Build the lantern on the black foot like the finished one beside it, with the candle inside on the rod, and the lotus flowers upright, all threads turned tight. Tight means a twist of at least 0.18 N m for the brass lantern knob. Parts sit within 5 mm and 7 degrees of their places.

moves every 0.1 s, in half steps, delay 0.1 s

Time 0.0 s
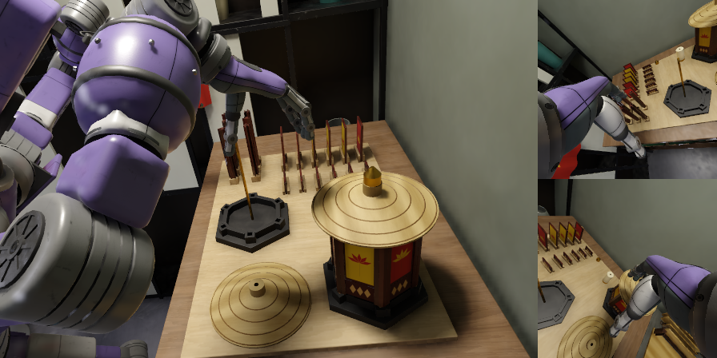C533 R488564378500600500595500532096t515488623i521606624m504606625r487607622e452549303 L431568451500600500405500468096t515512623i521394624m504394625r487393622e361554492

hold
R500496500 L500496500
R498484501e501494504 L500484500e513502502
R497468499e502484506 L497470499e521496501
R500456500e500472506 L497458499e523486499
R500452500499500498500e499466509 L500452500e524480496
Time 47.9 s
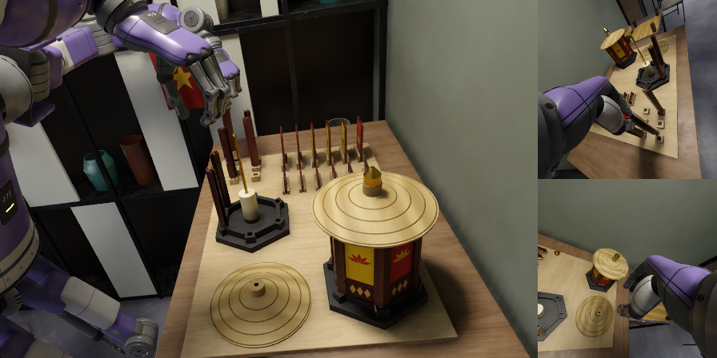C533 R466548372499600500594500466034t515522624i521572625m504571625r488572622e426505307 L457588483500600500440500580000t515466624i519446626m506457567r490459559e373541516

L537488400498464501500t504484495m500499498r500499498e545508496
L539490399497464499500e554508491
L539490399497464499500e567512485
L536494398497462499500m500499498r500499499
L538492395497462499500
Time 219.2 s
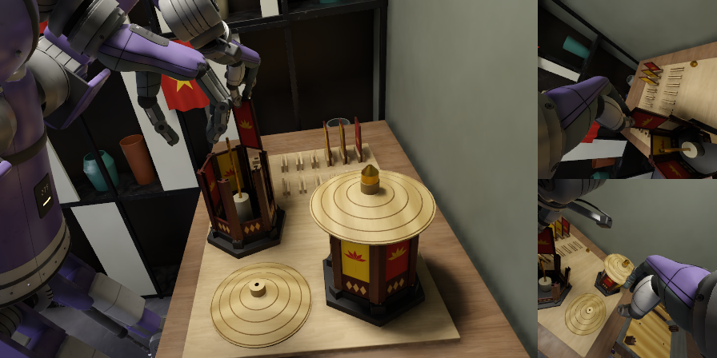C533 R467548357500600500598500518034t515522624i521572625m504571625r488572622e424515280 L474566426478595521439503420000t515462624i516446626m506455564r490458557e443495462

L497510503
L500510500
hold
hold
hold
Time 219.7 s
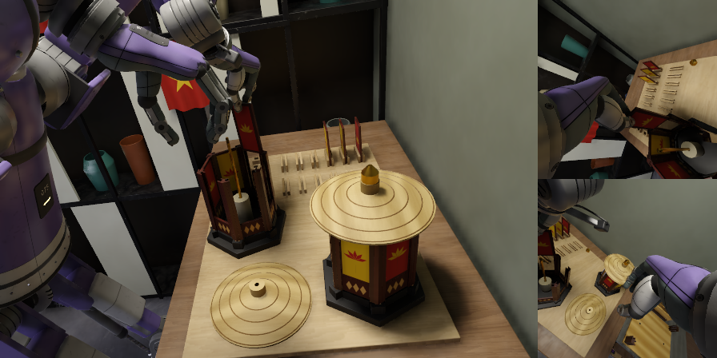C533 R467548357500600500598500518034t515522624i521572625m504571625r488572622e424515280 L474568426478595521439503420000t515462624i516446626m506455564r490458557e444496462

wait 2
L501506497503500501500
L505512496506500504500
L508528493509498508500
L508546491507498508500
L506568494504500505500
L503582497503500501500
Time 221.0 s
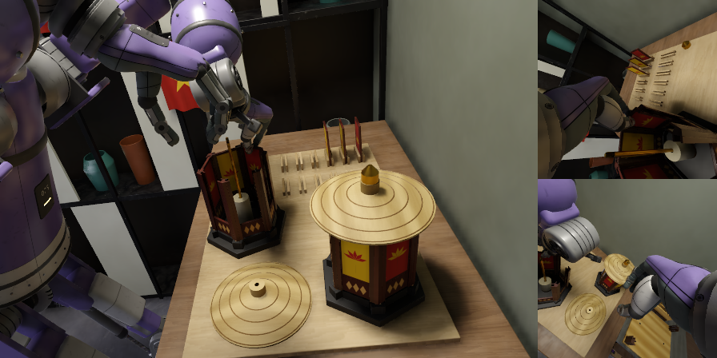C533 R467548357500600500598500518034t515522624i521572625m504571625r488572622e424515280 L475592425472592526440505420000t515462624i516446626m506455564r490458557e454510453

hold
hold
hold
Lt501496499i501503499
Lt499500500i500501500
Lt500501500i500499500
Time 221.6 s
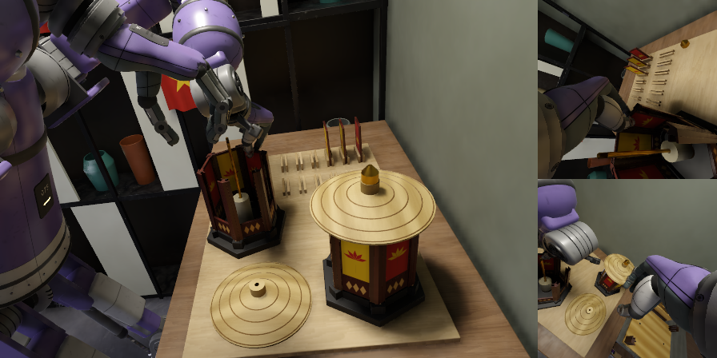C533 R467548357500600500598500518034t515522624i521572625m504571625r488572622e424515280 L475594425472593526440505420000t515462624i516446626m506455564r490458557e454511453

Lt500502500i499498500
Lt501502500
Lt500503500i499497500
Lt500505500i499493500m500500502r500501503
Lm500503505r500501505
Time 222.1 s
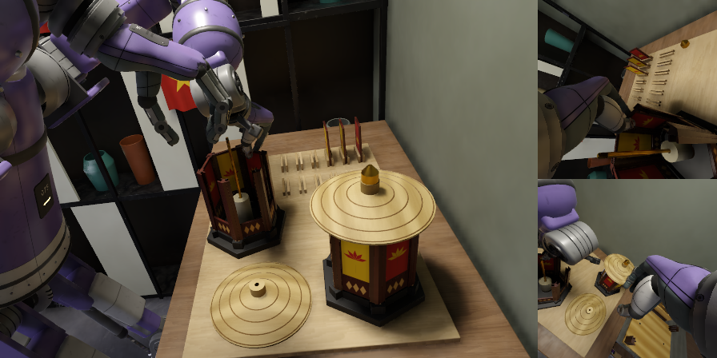C533 R467548357500600500598500518034t515522624i521572625m504571625r488572622e424515280 L475594425472593526440505420001t515465624i516443626m507455564r490458557e454511453

Lm500502505r500501506
Lm500500503r500501506
Lm500500502
Lm500500502
Lm500500502r500500501
Lm500500502
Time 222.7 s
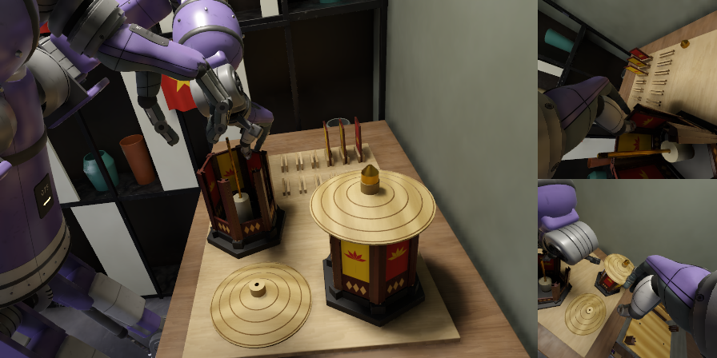C533 R467548357500600500598500518034t515522624i521572625m504571625r488572622e424515280 L475594425472593526440505420007t515469624i515437626m507457571r490460566e454511453

L500494500m500500502
L500484500500502500500m500500502
L504470505500506500500m499500502
L508462512500512500500
L522468529498520501500
L539486548498530501500
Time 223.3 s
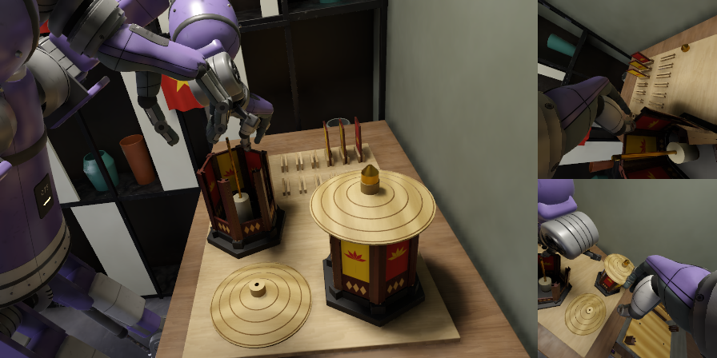C533 R467548357500600500598500518034t515522624i521572625m504571625r488572622e424515280 L476588426474593527437505423007t515469624i515437626m506457573r490460566e452507455

L553506565499536503500
L560522575499538503500
L563530576498536501500e481546584
L563532578500538500500e478572595
L564532582500538500500e471570591
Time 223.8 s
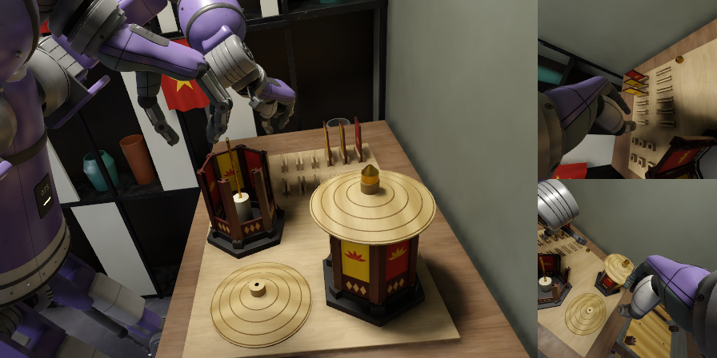C533 R467548357500600500598500518034t515522624i521572625m504571625r488572622e424515280 L490590442481593533416502445007t515469624i515437626m506457574r490460566e447510472

L564532580498538501500e466556576
Re503502501 L564532580498538501500e464550564
L564534580498538501500e463546556
L563530578499536498500e468542544
L558538574500534500500e475540533
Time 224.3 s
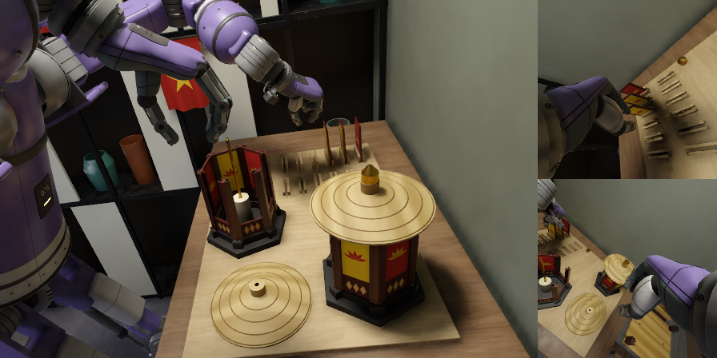C533 R467547357500600500598500518034t515522624i521572625m504571625r488572622e424515280 L508598463492593537403500477007t515469624i515437626m506457574r490460566e439525492

L548532564500530500500
L536528545498522501500
L521524525497512499500
L508516510499504498500
L503508501
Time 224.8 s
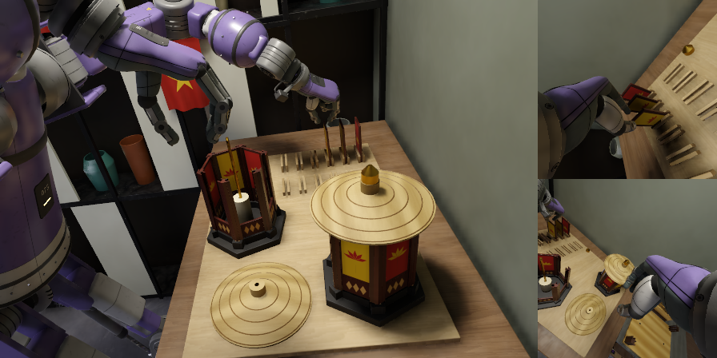C533 R467548357500600500598500518034t515522624i521572625m504571625r488572622e424515280 L519606477499593537400499499007t515469624i515437626m506457574r490460566e435532497

hold
hold
hold
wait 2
L498512501t500495500i501506500
L497522499
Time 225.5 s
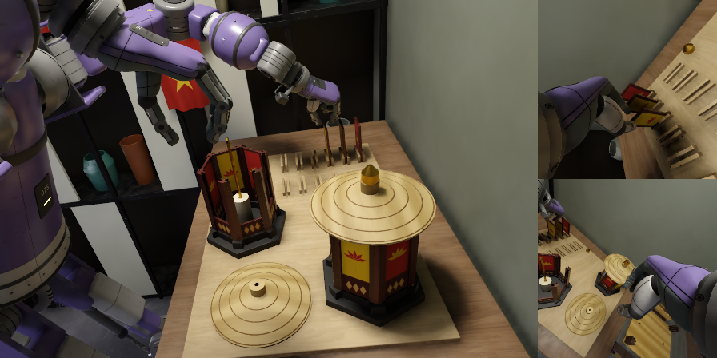C533 R467548357500600500598500518034t515522624i521572625m504571625r488572622e424515280 L519607477500593537400500500007t515469624i515437626m506457574r490460566e435533496

L500524500t500495500i501507500
L502516499t500495500i501507500
L500510500t500495500i501506500
Lt500495500i500505499
Lt500497499i500506498
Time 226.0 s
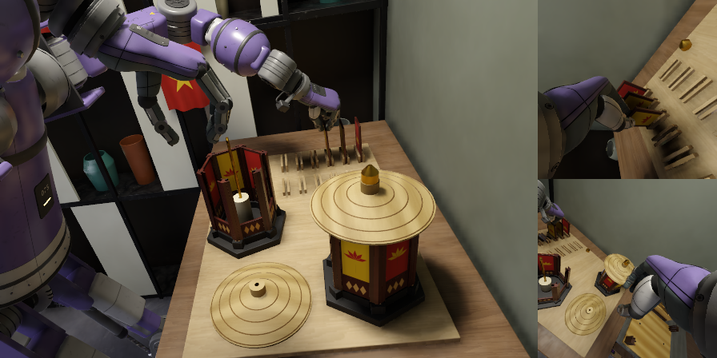C533 R467548357500600500598500518034t515522624i521572625m504571625r488572622e424515280 L519612477500593537400500500000t515463625i517445627m506457574r490460566e436535496

L500500500t501493497i501510497m501500498r500500498
L500494500t501492496i502510496m501500497r500500497
L500486500t501490497i502511497
L500470500m500500497r500500497
L497456497i501509497m500500497r500500497
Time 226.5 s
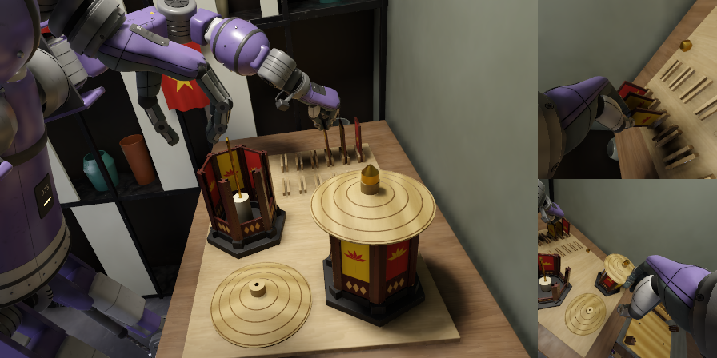C533 R467548357500600500598500518034t515522624i521572625m504571625r488572622e424515280 L519610477500593537400500500000t515463624i517447626m507457571r490460563e436535496

L491442486498502501500
L484432471m500500497r500500497e485466507
L474432454498504501500e487462504
L465432438497504499500m500500497r500499497e490464501
L458436428497504499500e494468500
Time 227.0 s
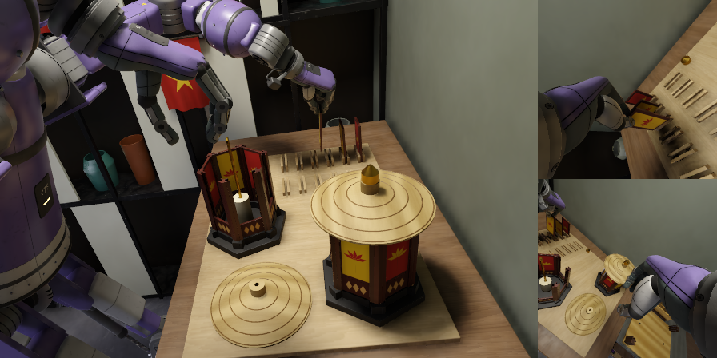C533 R467548357500600500598500518034t515522624i521572625m504571625r488572622e424515280 L516595472501593536400500502000t515462625i516447626m507457567r490460559e433528498

L455438426498504501500e498468492
L454438422498506501500m500499498r500499499e504468486
L456440422498504501500e504464486
L455442418497504499500
L452446417497504499500
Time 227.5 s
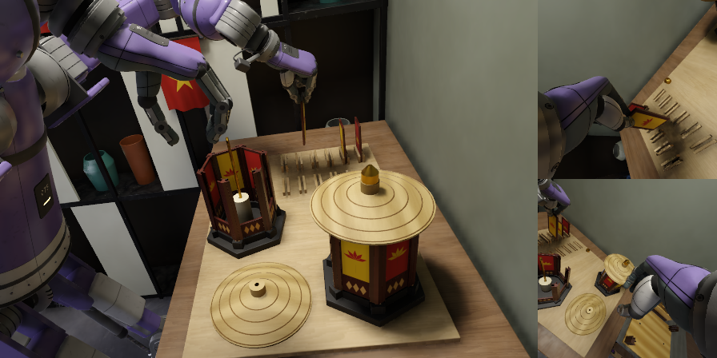C533 R467548357500600500598500518034t515522624i521572625m504571625r488572622e424515280 L504579452503594534400502506000t515462625i516447626m507456564r490458557e432519496

L449458415496506501500
L451464413496506501500e519462462
L450468411498504501500
L448468410497504499500
L451472415496504499500
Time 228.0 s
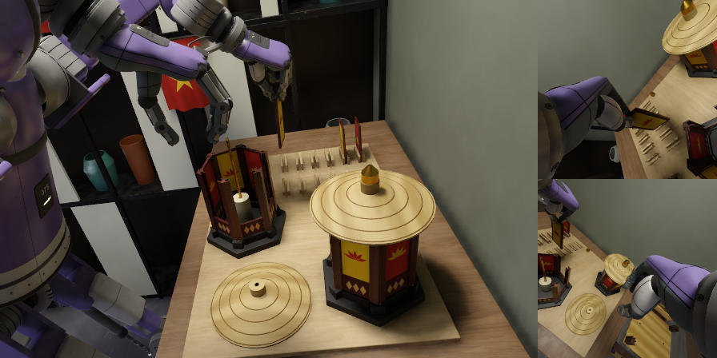C533 R467548357500600500598500518034t515522624i521572625m504571625r488572622e424515280 L491568430506595532401503510000t515462625i516447626m507456564r490458557e437510487

L456480424496504501500
L467492443498504501500e517478457
L478502465e510484472
L490506482
L498506494
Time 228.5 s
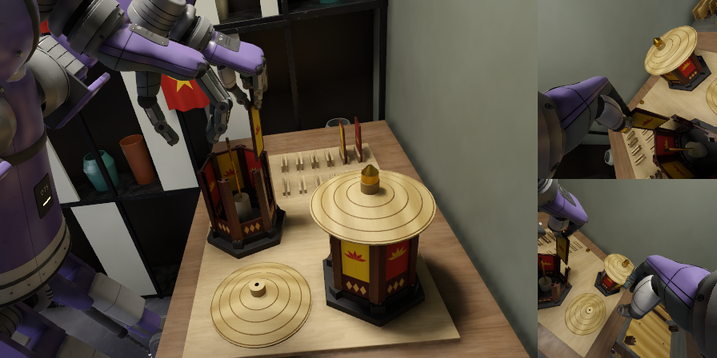C533 R467548356500600500598500518034t515522624i521572625m504571625r488572622e424515280 L480564412507595530401504513000t515462625i516447626m507456564r490458557e442504475

hold
hold
hold
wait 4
L503502501500498500500
L504504501500496500500
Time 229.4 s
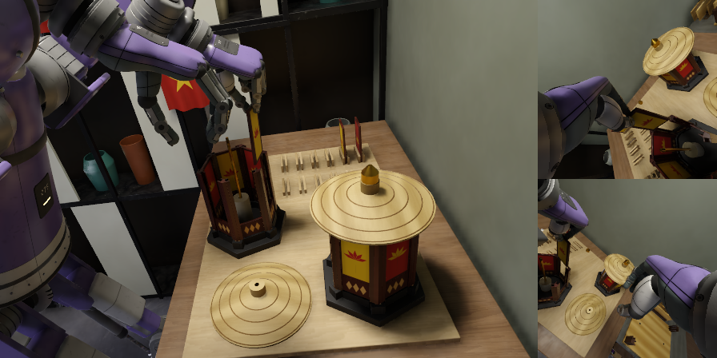C533 R467548357500600500598500518034t515522624i521572625m504571625r488572622e424515280 L480565412507595530401503513000t515462625i516447626m507456564r490458557e442504475

L504506501500496500500
L503508501
L501510504
L499510504t503490497m500499500r500499500
L501510502
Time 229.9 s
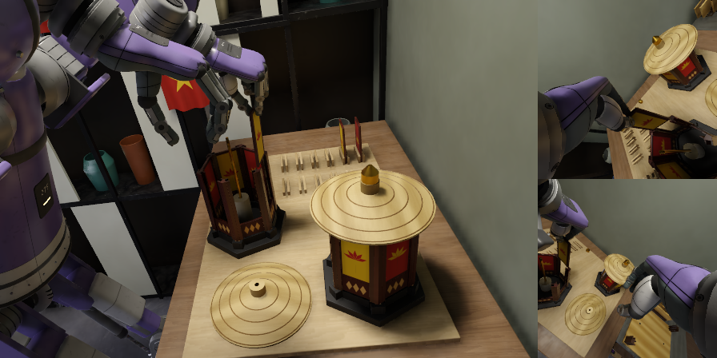C533 R467548357500600500598500518034t515522624i521572625m504571625r488572622e424515280 L481566413507595530401503511000t515462625i516447626m507456564r490458557e443505475

L500510500
hold
L500502500
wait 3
L499504496502500499500
L496512495506502498500
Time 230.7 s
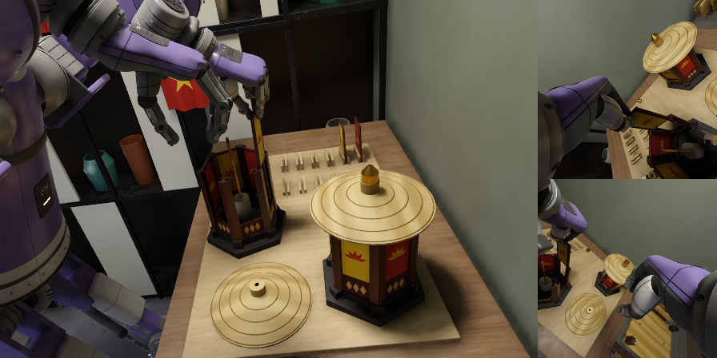C533 R467548357500600500598500518034t515522624i521572625m504571625r488572622e424515280 L481568413507595530401503511000t515462625i516447626m507455563r490457557e444506474

L495530491510504497500
L494546489509504495500
L495568491507502496500e527524472
L499578496e527534479
L500582500e525540481
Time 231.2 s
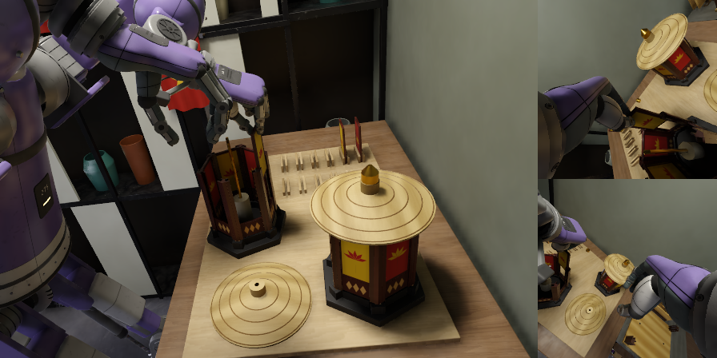C533 R467548357500600500598500518034t515522624i521572625m504571625r488572622e424515280 L480577411510593535401506514000t515462625i516447626m507455563r490457557e448509469

L500574500
L500554500
L499530498
L500512500
hold
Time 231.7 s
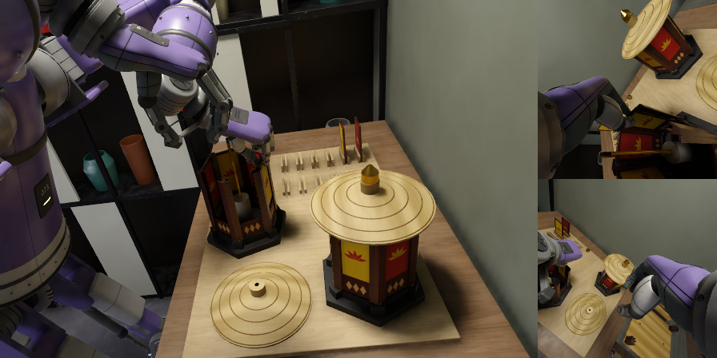C533 R467548357500600500598500518034t515522624i521572625m504571625r488572622e424515280 L480593411510593536401506514000t515462625i516447626m507455563r490457557e453518466

hold
L500500500
Lt501492498i501507498
Lt500497499i500502499
Lt500501500i500499500
Lt500502500
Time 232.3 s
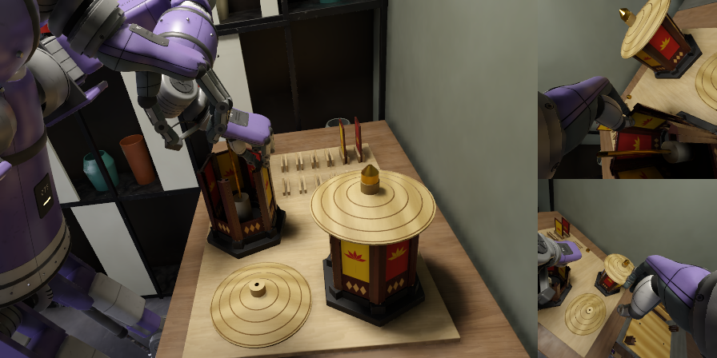C533 R467548357500600500598500518034t515522624i521572625m504571625r488572622e424515280 L480594411510593536401506514000t515462625i516446626m507455563r490457557e453518466

Lt501501500i500497500
Lt501501499i500496500
Lt501504500i498487501m500501502r500501501
Lt500507499i498484499m500501505r500502505
Li498487498m500500506r500502506
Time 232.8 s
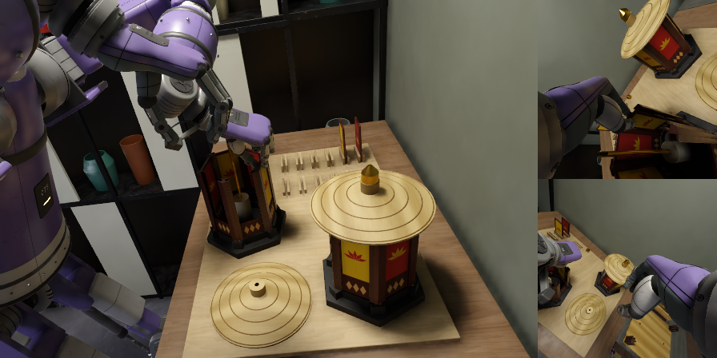C533 R467548357500600500598500518034t515522624i521572625m504571625r488572622e424515280 L480594411510593536401506514001t515466625i517446626m507455564r490457557e453518466

Lt500501500i500495498m500500504r500502506
Li500501499r500501505
Lm500500502
hold
Li500501500m499500502
